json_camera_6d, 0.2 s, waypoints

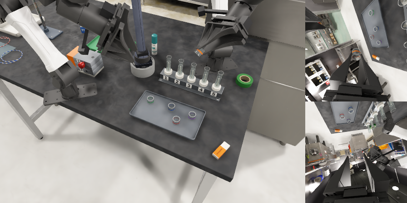R -57 -127 568, 86 38 35, 12 -81 57, 42. L 147 -158 633, -57 82 3, 65 43 63, 24. Camera 603, -1 -65 -76
{"right": {"position": [-0.057, -0.127, 0.568], "rotation": [-0.503, 0.449, 0.739, 0.121, -0.810, 0.574], "gripper": 0.042}, "left": {"position": [0.147, -0.158, 0.633], "rotation": [-0.503, -0.377, 0.777, 0.651, 0.426, 0.628], "gripper": 0.024}}

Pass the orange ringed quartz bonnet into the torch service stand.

{"right": {"position": [-0.064, -0.117, 0.575], "rotation": [-0.623, 0.307, 0.719, 0.238, -0.802, 0.548], "gripper": 0.042}, "left": {"position": [0.168, -0.154, 0.647], "rotation": [-0.483, -0.368, 0.795, 0.770, 0.254, 0.586], "gripper": 0.021}}
